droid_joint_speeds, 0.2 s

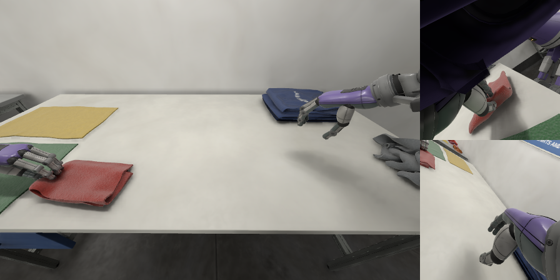R joints 128 78 -80 103 103 -58 -17, 546 -305 932, 12 6 -99, 76 64 13, 56, tips 15 11 124, 21 82 126, 4 82 125, -13 82 122. L joints 112 66 -93 33 159 -115 -116, 446 454 835, 0 -53 -85, 0 85 -53, 11, tips 17 -38 123, 20 -62 125, 4 -65 125, -13 -60 122. Torso joints 276. Base. Head 0 40. Camera 210 0 1167, 77 0 -64, 0 -100 0

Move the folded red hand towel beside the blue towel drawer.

[0.00, 0.00, 0.00, 0.00, 0.00, 0.00, 0.00, 0.42, 0.000, 0.000, 0.000, 0.000, 0.000, 0.000, 0.000, 0.000, 0.000, 0.000, 0.000, 0.000, 0.03, 0.00, 0.00, -0.02, -0.05, -0.01, 0.00, 0.81, -0.006, 0.074, 0.011, 0.003, -0.045, 0.004, 0.002, -0.030, 0.003, 0.000, -0.033, 0.000, 0.000, 0.000, 0.000, 0.00, 0.00, 0.00]
